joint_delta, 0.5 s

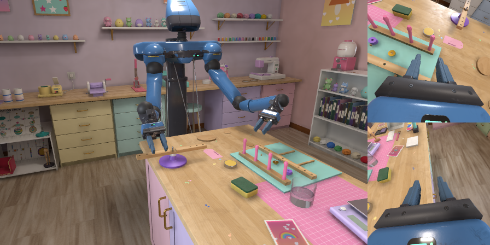R joints 19 46 72 21 -63 158, 822 -395 163, 85 5 -53, 6 -100 0, 44. L joints 13 48 63 55 -99 110, 723 179 129, 25 -77 -59, -95 -31 1, 40. Torso joints 511. Base. Camera 1719 -621 594, -89 33 -33, 35 94 -1

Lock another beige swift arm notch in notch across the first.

R499500502498499502500 L501500498501500499500 B498612501
